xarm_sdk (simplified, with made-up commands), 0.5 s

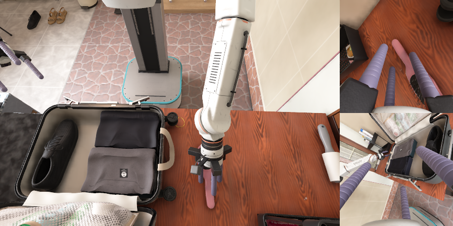R 597 -273 1033, 63 72 -29, 73 -68 -10, 116. L 877 373 820, 65 8 -76, -28 -90 -33, 59. Camera 943 268 1488, -44 -7 -89, -6 100 -5
right.set_servo_cartesian([597.0, -273.1, 1033.0, -161.6, -72.4, 29.5])
right.set_gripper_position(850)
left.set_servo_cartesian([876.6, 372.6, 820.0, -156.3, -34.3, -31.2])
left.set_gripper_position(431)

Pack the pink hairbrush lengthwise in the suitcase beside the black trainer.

right.set_servo_cartesian([597.2, -272.7, 1032.9, -161.8, -72.5, 29.7])
left.set_servo_cartesian([886.7, 371.6, 772.5, -156.4, -34.7, -31.9])
left.set_gripper_position(307)
